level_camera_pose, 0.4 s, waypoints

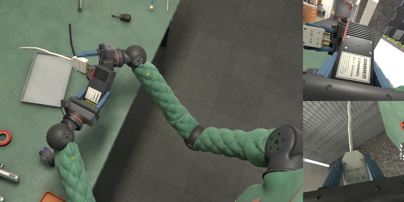R -152 1131 736, -96 -12 -25, -1 92 -39, 49. L -78 1122 613, 51 6 86, 86 -14 -50, 65. Camera 1389, 8 88 46, 100 -9 0
R462783434404488475499592461049 L480780403551506586586486450065

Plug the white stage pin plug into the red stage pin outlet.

R458780429405474484490578439039 L482778402546492588585475453055
